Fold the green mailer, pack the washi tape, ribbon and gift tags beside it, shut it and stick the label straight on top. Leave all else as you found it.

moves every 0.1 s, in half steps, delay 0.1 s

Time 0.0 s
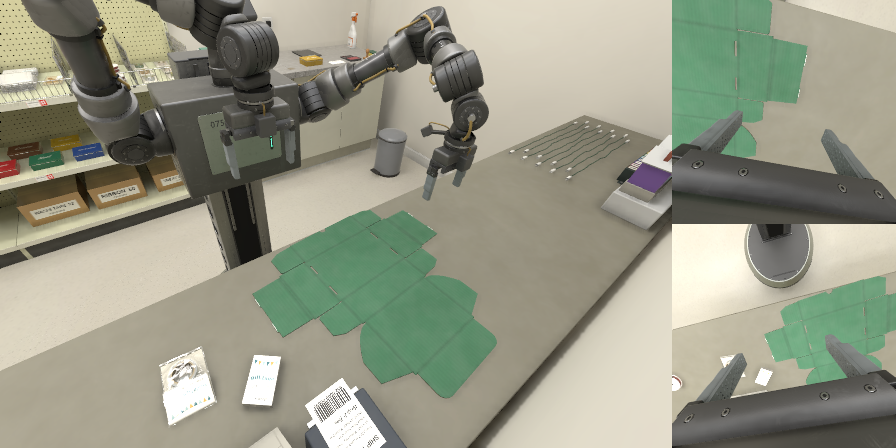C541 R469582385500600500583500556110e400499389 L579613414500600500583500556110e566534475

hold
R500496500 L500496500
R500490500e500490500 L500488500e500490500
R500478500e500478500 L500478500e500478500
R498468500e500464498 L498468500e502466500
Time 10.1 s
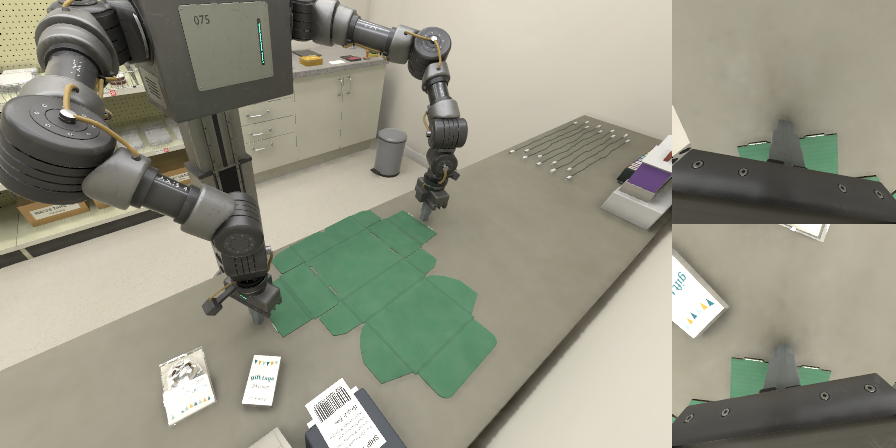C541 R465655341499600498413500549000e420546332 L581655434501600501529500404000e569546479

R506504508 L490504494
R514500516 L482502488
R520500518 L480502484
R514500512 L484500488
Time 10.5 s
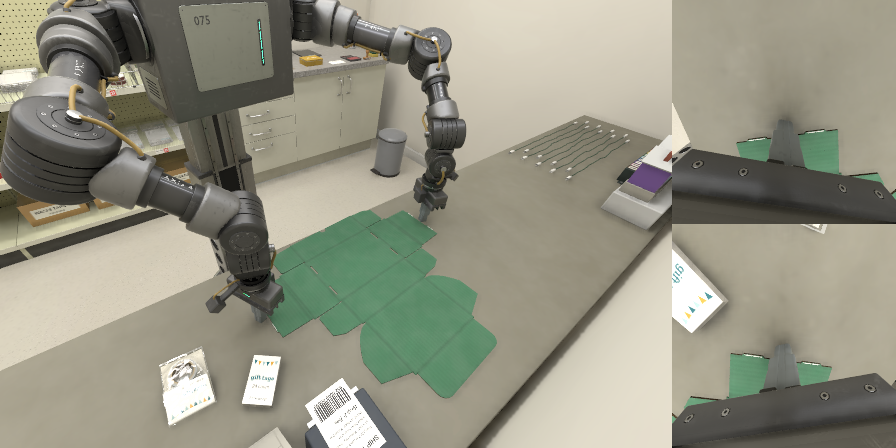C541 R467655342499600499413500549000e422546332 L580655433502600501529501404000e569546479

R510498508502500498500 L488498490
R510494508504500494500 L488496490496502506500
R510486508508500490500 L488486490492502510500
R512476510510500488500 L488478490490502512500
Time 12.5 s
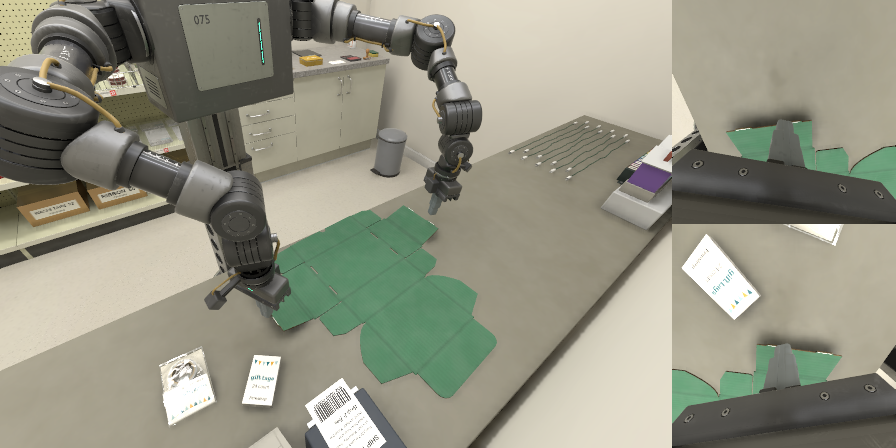C541 R475642337503600502413501549000e420538331 L583642424498600498529499404000e569539477

R606524491496500504500 L487524396504500496500
R594532497494500504500 L483532410504500494500
R568530501 L483532434
R544522499 L489522456
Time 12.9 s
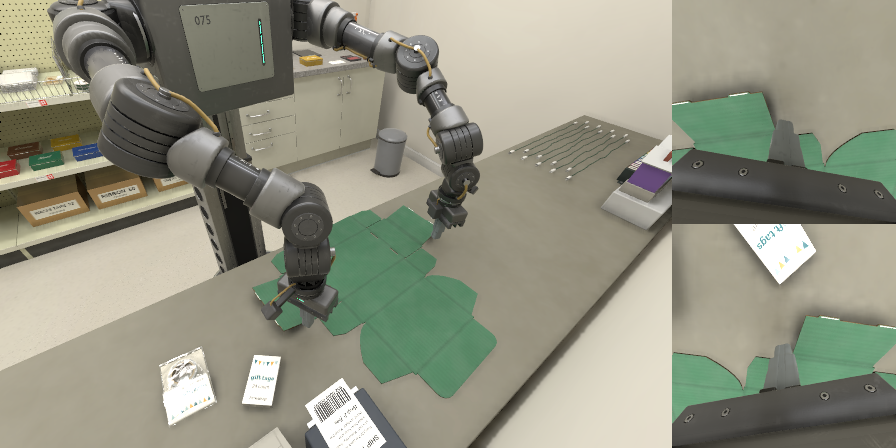C541 R496647335499600500413499549000e443544344 L581648403500600501529501404000e555546452

R520512500498500500500 L496512478500500498500
hold
R500500500
hold
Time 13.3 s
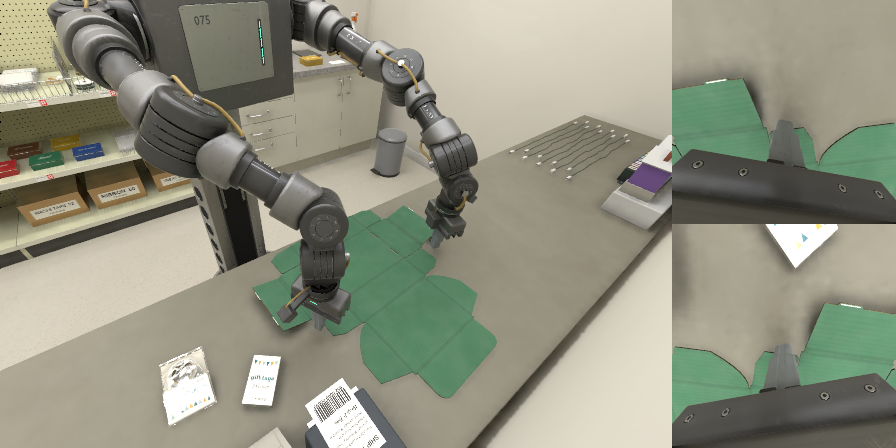C541 R500649335499600499413499549000e450548351 L580650399501600501529501404000e547552444

hold
R500518500 L500516500
R500532498 L500530500
R500532500 L498530500
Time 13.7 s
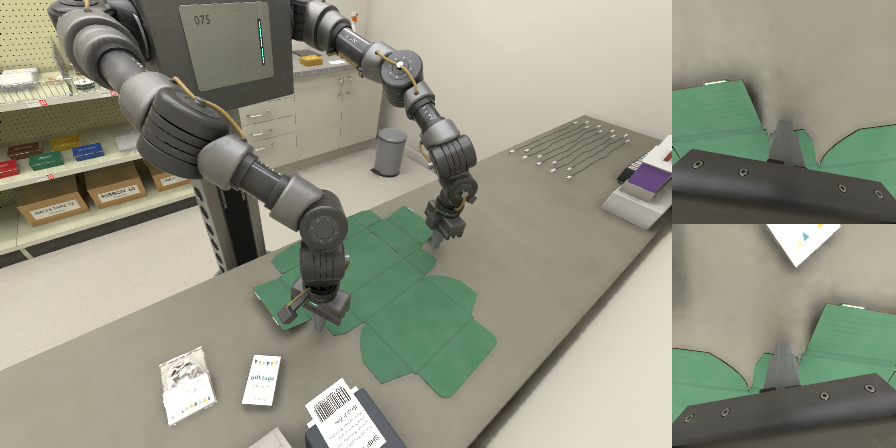C541 R500652335499600499413499549000e450549351 L580652399501600501529501404000e546553444

R502518500 L500520498
R506508506 L494510496
R510502508 L488504494
R512502510 L486502490
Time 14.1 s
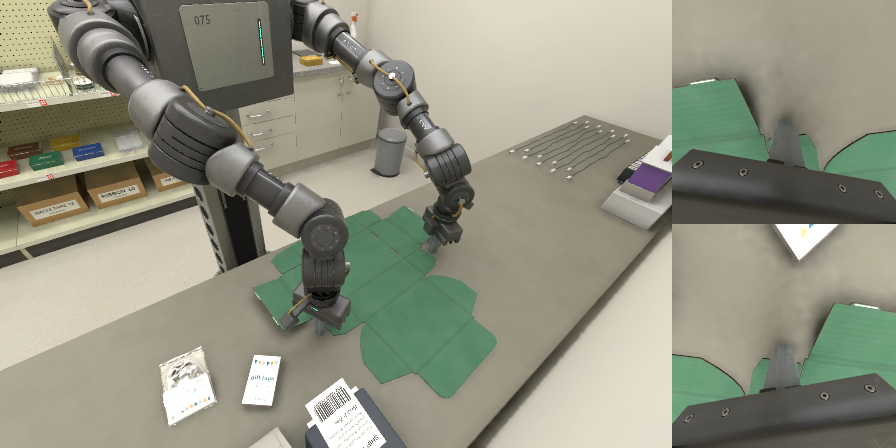C541 R501655335499600499413500549000e452553354 L579655398501600501529501404000e543558442

R510500508 L488500490
R510498508502498498500 L490498492498500502500
R508494508504498496500 L490494492496500504500
R508486508508498492500 L490488492494502508500
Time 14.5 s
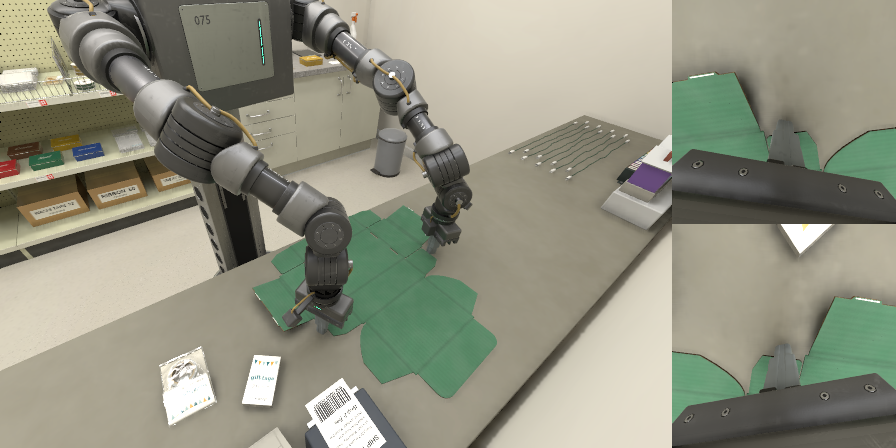C541 R502655336498600499413499549000e453553355 L578655398502600501530501405000e542557442

R510478510510500488500 L488480492490502514500
R514466514514500484500 L484466488486502518500
R520456518516498480500 L480456482484500520500
R530450526514498482500 L470452474486502516500
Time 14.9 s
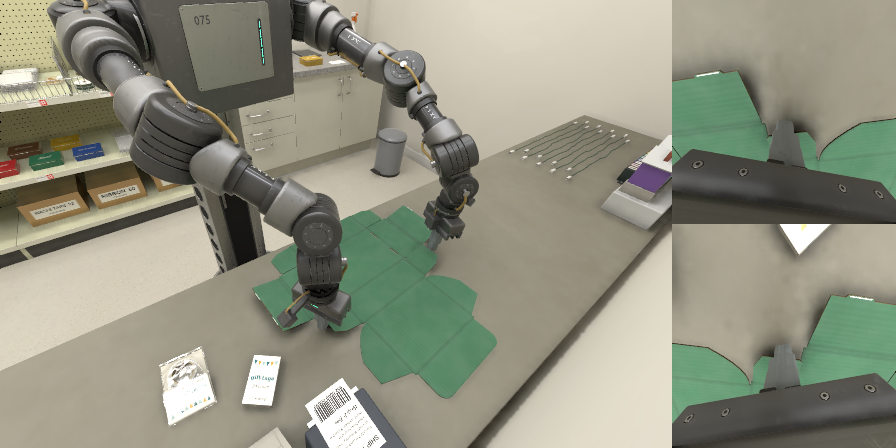C541 R502650336506600505413503550000e448550350 L578650397494600495530497405000e548553446

R540454534510498488500 L460456468490502512500
R548468539508502494500 L450468461494498508500
R553484543504508498500 L448484459498492506500
R550492539502514500500 L452492461502486504500
